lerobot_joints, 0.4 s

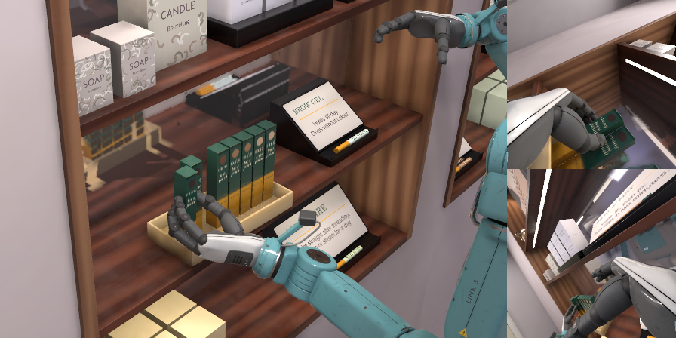R joints 20 28 -6 130 -93 56 -131, 370 -71 268, -22 96 -15, 95 24 20, 96, tips 15 -12 123, 21 106 124, 4 106 125. L joints -7 21 -6 104 89 42 25, 483 381 103, 93 -15 35, -15 -99 -2, 22, tips 16 -26 124, 21 -63 125, 4 -64 125. Torso joints 550. Camera -226 1104 785, 53 -66 -52, -76 -64 4
{"right_j1.pos": 19.7, "right_j2.pos": 28.0, "right_j3.pos": -6.0, "right_j4.pos": 129.5, "right_j5.pos": -93.4, "right_j6.pos": 55.7, "right_j7.pos": -130.6, "right_grip.pos": 100, "right_thumb_x.pos": 15.0, "right_thumb_y.pos": -12.0, "right_thumb_z.pos": 123.1, "right_index_x.pos": 21.2, "right_index_y.pos": 105.6, "right_index_z.pos": 124.3, "right_middle_x.pos": 4.0, "right_middle_y.pos": 106.3, "right_middle_z.pos": 125.3, "left_j1.pos": -6.9, "left_j2.pos": 21.2, "left_j3.pos": -5.9, "left_j4.pos": 104.4, "left_j5.pos": 88.9, "left_j6.pos": 41.8, "left_j7.pos": 25.2, "left_grip.pos": 23, "left_thumb_x.pos": 15.5, "left_thumb_y.pos": -26.4, "left_thumb_z.pos": 124.4, "left_index_x.pos": 21.4, "left_index_y.pos": -63.2, "left_index_z.pos": 125.2, "left_middle_x.pos": 4.2, "left_middle_y.pos": -64.3, "left_middle_z.pos": 124.8, "t1.pos": 550.1}

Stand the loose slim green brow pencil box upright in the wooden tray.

{"right_j1.pos": 19.7, "right_j2.pos": 28.0, "right_j3.pos": -6.0, "right_j4.pos": 129.5, "right_j5.pos": -93.4, "right_j6.pos": 55.7, "right_j7.pos": -130.6, "right_grip.pos": 100, "right_thumb_x.pos": 15.0, "right_thumb_y.pos": -12.0, "right_thumb_z.pos": 123.1, "right_index_x.pos": 21.2, "right_index_y.pos": 105.6, "right_index_z.pos": 124.3, "right_middle_x.pos": 4.0, "right_middle_y.pos": 106.3, "right_middle_z.pos": 125.3, "left_j1.pos": -6.9, "left_j2.pos": 21.2, "left_j3.pos": -5.9, "left_j4.pos": 104.2, "left_j5.pos": 88.7, "left_j6.pos": 41.8, "left_j7.pos": 25.4, "left_grip.pos": 26, "left_thumb_x.pos": 15.5, "left_thumb_y.pos": -25.4, "left_thumb_z.pos": 124.4, "left_index_x.pos": 21.5, "left_index_y.pos": -64.4, "left_index_z.pos": 125.2, "left_middle_x.pos": 4.1, "left_middle_y.pos": -65.4, "left_middle_z.pos": 124.9, "t1.pos": 550.1}
